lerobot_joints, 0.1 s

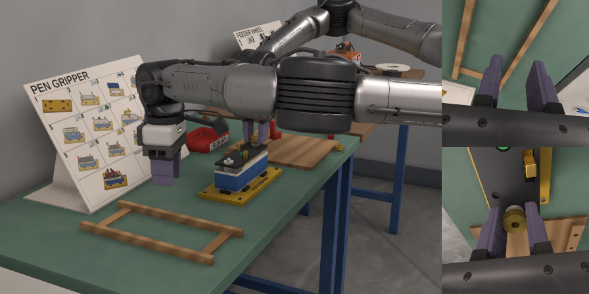R joints 107 38 -117 103 100 -71 166, 523 -185 101, 0 0 -100, 96 -26 0, 25. L joints 99 28 -104 71 101 -84 39, 644 187 138, 0 0 -100, 5 100 0, 31. Torso joints 287. Base. Camera 379 1118 518, 16 -93 -32, -99 -17 0
{"right_j1.pos": 106.9, "right_j2.pos": 37.6, "right_j3.pos": -116.7, "right_j4.pos": 103.0, "right_j5.pos": 99.9, "right_j6.pos": -71.5, "right_j7.pos": 166.0, "right_grip.pos": 27, "left_j1.pos": 99.2, "left_j2.pos": 27.6, "left_j3.pos": -104.1, "left_j4.pos": 71.2, "left_j5.pos": 100.9, "left_j6.pos": -83.5, "left_j7.pos": 39.1, "left_grip.pos": 33, "t1.pos": 286.8, "forward.pos": 0.0, "left.pos": 0.0, "turn_left.pos": 0.0}

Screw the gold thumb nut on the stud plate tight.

{"right_j1.pos": 106.8, "right_j2.pos": 37.6, "right_j3.pos": -116.7, "right_j4.pos": 103.0, "right_j5.pos": 99.9, "right_j6.pos": -71.5, "right_j7.pos": 166.1, "right_grip.pos": 43, "left_j1.pos": 99.2, "left_j2.pos": 27.6, "left_j3.pos": -104.1, "left_j4.pos": 71.2, "left_j5.pos": 100.9, "left_j6.pos": -83.5, "left_j7.pos": 39.1, "left_grip.pos": 33, "t1.pos": 286.7, "forward.pos": 0.0, "left.pos": 0.1, "turn_left.pos": 0.0}
